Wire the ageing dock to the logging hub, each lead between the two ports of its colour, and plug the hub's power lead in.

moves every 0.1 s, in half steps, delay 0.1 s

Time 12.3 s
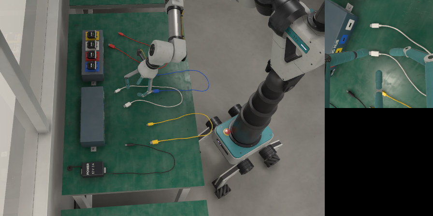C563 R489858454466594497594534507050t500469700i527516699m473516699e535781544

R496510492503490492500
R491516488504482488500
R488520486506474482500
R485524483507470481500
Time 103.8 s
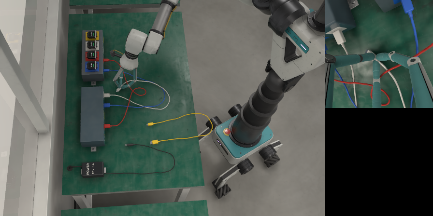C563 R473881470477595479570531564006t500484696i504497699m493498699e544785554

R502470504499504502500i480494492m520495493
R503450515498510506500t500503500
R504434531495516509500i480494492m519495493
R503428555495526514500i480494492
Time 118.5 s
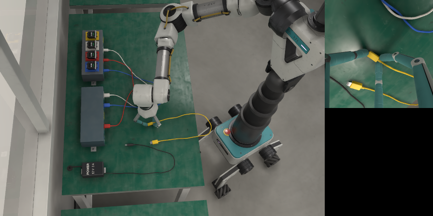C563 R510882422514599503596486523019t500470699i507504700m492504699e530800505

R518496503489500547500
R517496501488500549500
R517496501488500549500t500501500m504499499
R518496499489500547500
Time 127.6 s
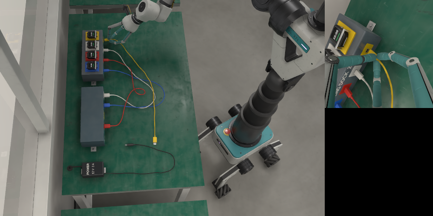C563 R457877534438579501579561506004t500488697i505498701m493499701e562765576

R506494499
R501494498
R497494498
R495496496
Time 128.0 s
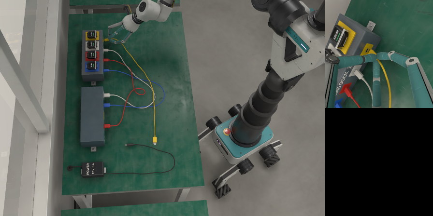C563 R457876534438579501579562506004t500489697i506497701m494497701e562764576

hold
hold
R498496499
hold
hold
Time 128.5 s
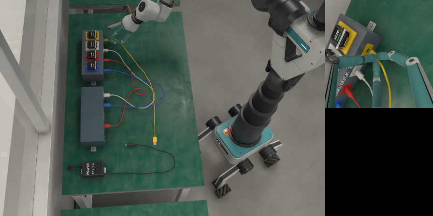C563 R457876534438579501579561506003t500489697i506497701m494498701e562765576

R507498501
R516500499
R524504501
R529504502
R523502500
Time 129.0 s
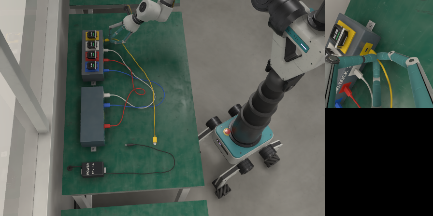C563 R459877534438579501579562506003t500489697i506497701m494498701e562764576

hold
hold
hold
hold
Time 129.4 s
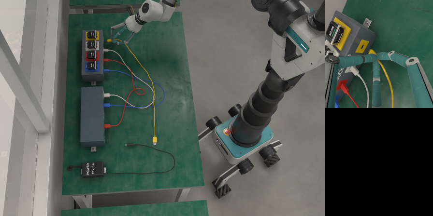C563 R461877534438579501579562506003t500489697i506497701m494498701e563763577

R503496500
hold
R503496502
hold
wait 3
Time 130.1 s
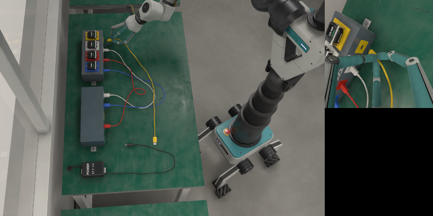C563 R461877534438579501579562506003t500489697i506497701m494498701e563763577

R501498498499500507500
R501500498501500516500
R502502497501500521500
R501504496502500527500
R502504494502498527500
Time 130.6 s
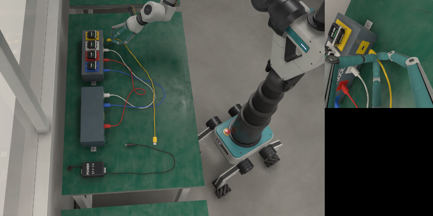C563 R461877534434575502575566506003t500489697i506497701m494498701e563764577

R502504494501498528500
R500502497501498528500
R501502496500498526500
R498500496
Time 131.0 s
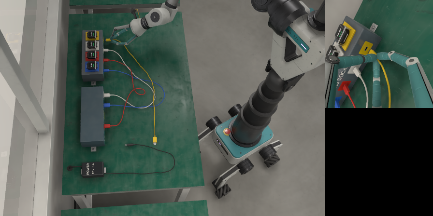C563 R460878534423564502564577507003t500489697i506497701m494498701e562767576

R494498495500500510500
R491496498
R491496498
hold
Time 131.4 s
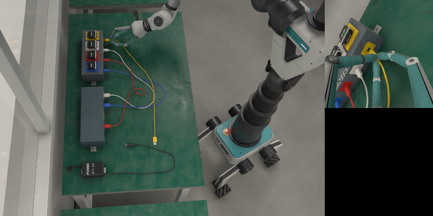C563 R458878534419558502558581508003t500489697i506497701m494498701e562769575

R497496498
hold
hold
hold
R496496499t500507498i472490487m528490487
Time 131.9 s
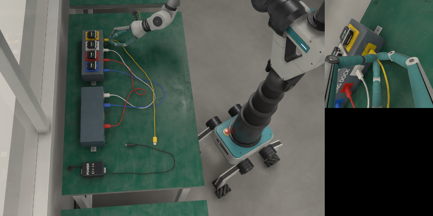C563 R458878534418558502558581507003t500489696i506497701m494498701e561770575

R491496498t500510497i469488485m531488485
R487494497t500510496i469488484m532488484
R482494497
R480494497
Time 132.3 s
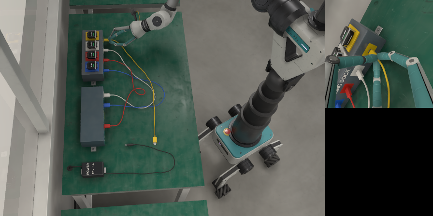C563 R457878533419558502558581507001t500491696i506498701m494498701e561770575

R477492497
R477492497
R477492497
R477492497
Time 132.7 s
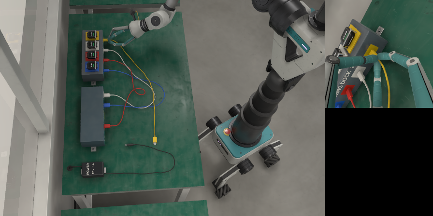C563 R456878533419558502558581507000t500492695i506499701m494500701e561770574

Rt500507498
R486494499
R494496501
R504498501
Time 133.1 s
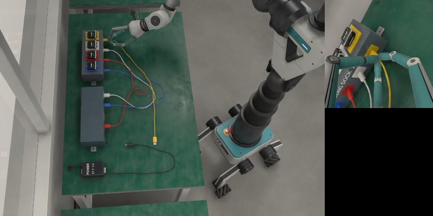C563 R456877533419559502559581507000t500493695i506499701m494501701e561770574

R512500501
R513500500
hold
hold
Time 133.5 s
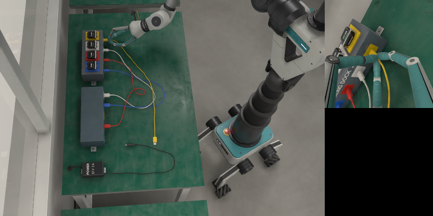C563 R456878533418558502558581507002t500491696i506497701m494498701e561770575

hold
R506496499i469488485m531488485
Rt500505499i478493489m522493489
Rt500499502i495503496m505503496
R506494499501500498500t500494503i507510498m493510498
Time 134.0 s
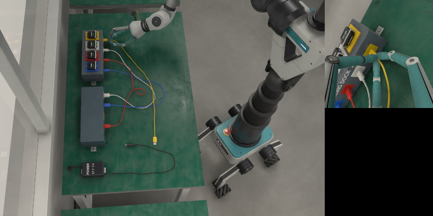C563 R456878533418558502558581507003t500490696i506497701m494498701e561770575

R506484499501500493500t500493503i509511499m492511499
R508468499500500487500t500496503i506509500m494508500
R508452493502498484500t500495501i506505501m494504501
R509442485505496484500t500491500i508505500m492504500
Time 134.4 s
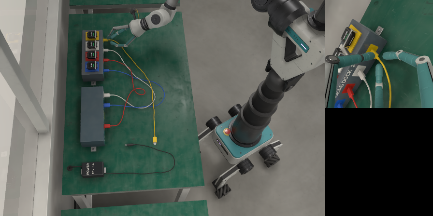C563 R457875534422562502562578508021t500483700i514509699m486509699e562766576

R518432461507492481500t500486499i512506500m488506500
R528426438508490476500t500489500i511506500m489506500
R539428414510486470500
R547436397513482464500t500498500
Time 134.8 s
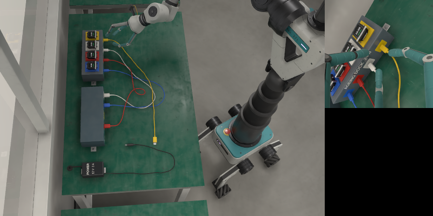C563 R461865526429571501570570514049t500469700i527516699m473516699e564760578

R552450391515480458500
R553460389516478457500
R553468389516478457500
R550474392516478457500e448542460
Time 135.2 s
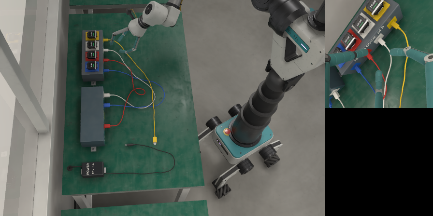C563 R468859511444583501580554525050t500469699i528516699m473516699e562762576

R549478394516478457500e441544449
R546480394517478455500
R548482393517476455500
R546486394517478455500
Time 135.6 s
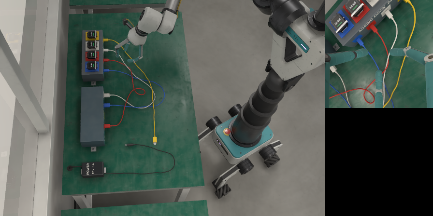C563 R477857495464593503587532539051t500469699i528516699m473516699e553769569

R545488396516478457500
R545490396516480457500
R545492393515480458500
R547496390515480458500
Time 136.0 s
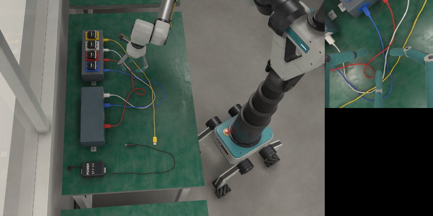C563 R485856479487599509586507551051t500469699i528516699m473516699e541777554

R550498387515478458500
R552502384515478458500
R554506378516480459500e445514352
R558510373515480461500e447490346
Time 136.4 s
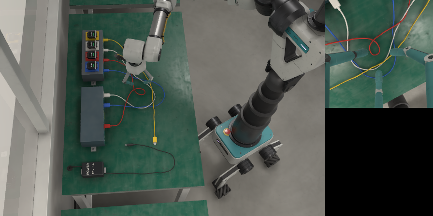C563 R494857461508598516578483560051t500469699i528516699m473516699e531782534

R557512370514482465500e458480349
R559516371512486471500e468478354
R561520372506492482500e480484369
R562524374e490496381
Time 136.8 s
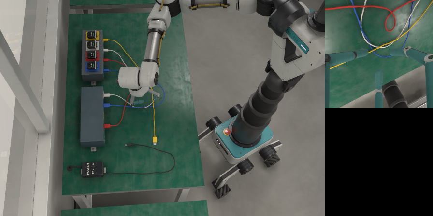C563 R505859439526593526567463565051t500469699i528516699m473516699e523780504

R563528376500498497500
R564536378
R562548381
R560558387
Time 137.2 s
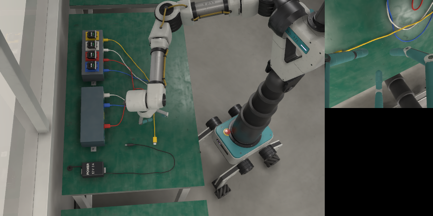C563 R515865419527593527565462565051t500469699i528516699m473516699e524783486

R551566405
R539566427
R525560454
R514550475
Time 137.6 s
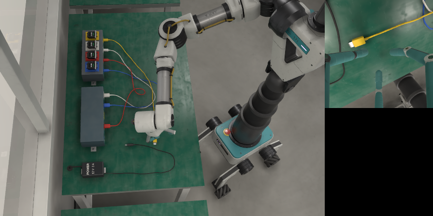C563 R521874407527592527565462565051t500469699i528516699m473516699e527788475

R500532490
R487516497
R477504500e501494488
R473498502
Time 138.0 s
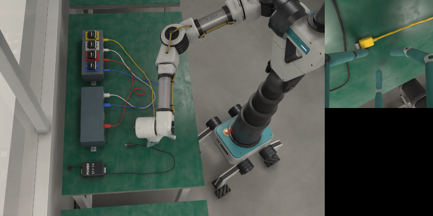C563 R520880405527593526565462566050t500469699i528516699m473516699e529791471

R475498503
R478498506
R480498507
R481496508
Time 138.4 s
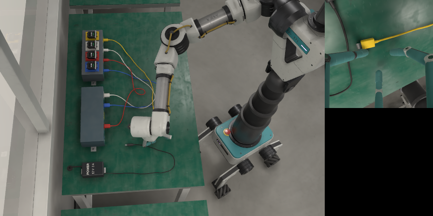C563 R516880406527593526565462566050t500469699i528516699m473516699e529790470

R488492506498496503500
R495486504495492506500
R500478503489488511500
R502474501485484513500
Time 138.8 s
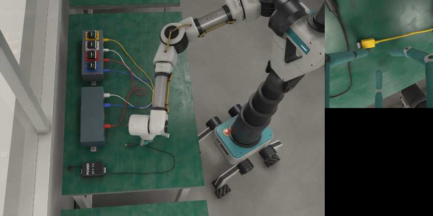C563 R514879406525594525565465568050t500469699i528516699m473516699e529789471

R499474502481480515500
R494476501479478517500
R493480499479478517500
R491486498482480514500
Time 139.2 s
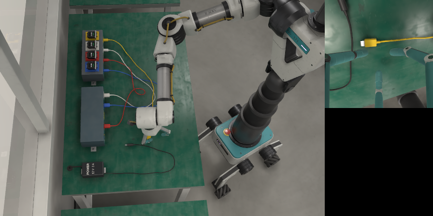C563 R512876406514597517559478577050t500469699i528516699m473516699e526788480

R491492498484484511500
R491496498490490507500
R494498498494494505500
hold
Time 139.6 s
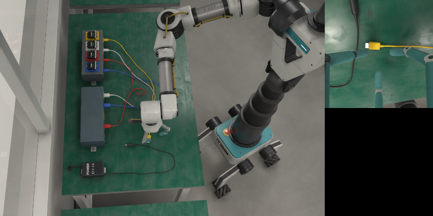C563 R510875406507599510553487584050t500469699i528516699m473516699e525787486

hold
hold
hold
R498498503500492500500
R494500505500484500500
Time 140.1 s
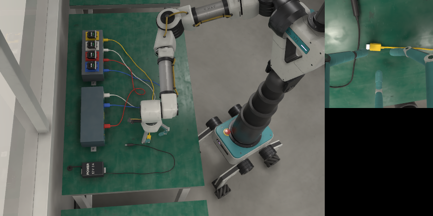C563 R509875405506599509553489584050t500469699i528516699m473516699e525787487

R490502507500476500500
R490506507500470500500
R490510507502466501500
R492512507502464501500
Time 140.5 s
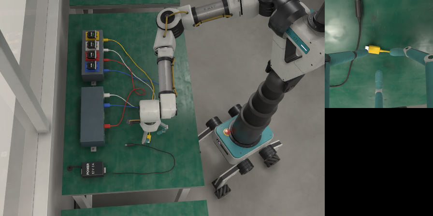C563 R507876407505599510539488591050t500469699i528516699m473516699e525787487

R495514504499464502500
R499516502499464502500
R500516503500468500500e500500497
R502516501500472500500e500498497
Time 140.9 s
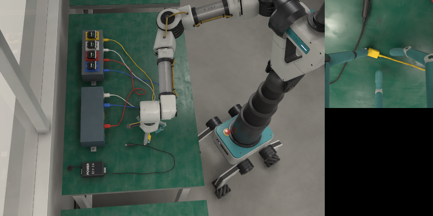C563 R506879407502599511521489597050t500469699i528516699m473516699e525787487

R501514498
R503514500
R503510500
R504508501
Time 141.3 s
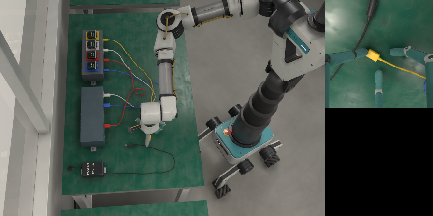C563 R506881407502599511513489598051t500468699i528516699m473516699e525787486

R503508502
R503506502
hold
Rt500499500i498499500m502499500
Ri496497500m504497500
hold
